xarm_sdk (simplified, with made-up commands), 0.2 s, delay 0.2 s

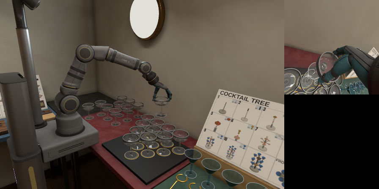R 530 -207 1075, 0 0 -100, 83 -56 0, 76, tips 13 -7 104, 18 81 105, 3 82 105. Base. Camera -242 -945 1447, 61 73 -31, 77 -64 2
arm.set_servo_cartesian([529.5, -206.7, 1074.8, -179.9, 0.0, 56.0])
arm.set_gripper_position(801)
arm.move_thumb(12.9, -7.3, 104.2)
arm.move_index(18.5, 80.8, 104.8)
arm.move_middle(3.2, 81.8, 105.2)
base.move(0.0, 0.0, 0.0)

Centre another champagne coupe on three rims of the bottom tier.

arm.set_servo_cartesian([487.1, -312.3, 1079.4, -179.9, 0.2, 50.9])
arm.set_gripper_position(649)
arm.move_thumb(13.8, 30.0, 105.0)
arm.move_index(17.4, 55.8, 103.9)
arm.move_middle(3.6, 66.8, 104.4)
base.move(0.2, 0.3, 0.0)
